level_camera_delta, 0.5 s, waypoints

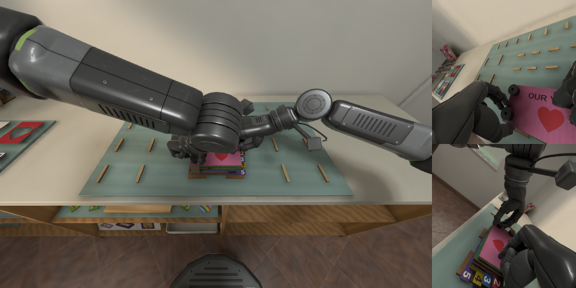R 56 343 273, -35 94 0, -94 -35 0, 0, tips 21 44 80, 17 51 125, 6 43 74, -10 40 66, -22 39 60. L -62 336 245, 0 100 -1, 70 0 -71, 31, tips 15 -24 124, 24 -70 125, 6 -70 126, -10 -40 66, -21 -39 59. Base. Head 0 36. Camera 419, 0 75 66, 100 0 0

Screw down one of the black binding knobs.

R501504500500500499500t500500500i499501500m500500501r500500500l500500500 L500501501500510499489t500497500i500507500m500505499l500500500 B500500500
